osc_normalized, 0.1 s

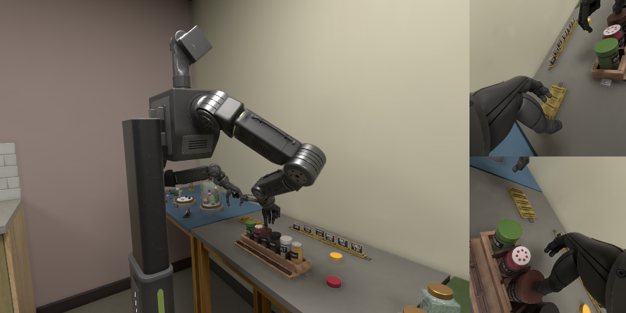R 365 -103 931, 0 -2 -100, 87 50 -1, 56, tips 11 3 104, 20 72 105, 6 73 105, -9 34 55, -18 33 50. L 372 168 956, 0 0 -100, -87 50 0, 45, tips 13 -10 105, 20 -68 105, 6 -68 106, -9 -34 55, -18 -33 50. Base. Camera -328 -899 1341, 55 83 -11, 83 -56 -3

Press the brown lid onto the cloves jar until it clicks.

[0.002, -0.003, 0.017, 0.000, 0.000, 0.000, -0.25, 0.004, 0.007, 0.001, 0.000, 0.000, 0.000, 0.000, 0.000, 0.000, 0.000, 0.000, 0.000, 0.000, 0.000, 0.000, 0.001, -0.002, 0.000, 0.000, 0.000, 0.000, -0.12, 0.000, 0.000, 0.000, 0.000, 0.000, 0.000, 0.000, 0.000, 0.000, 0.000, 0.000, 0.000, 0.000, 0.000, 0.000, 0.000, 0.000, 0.000]
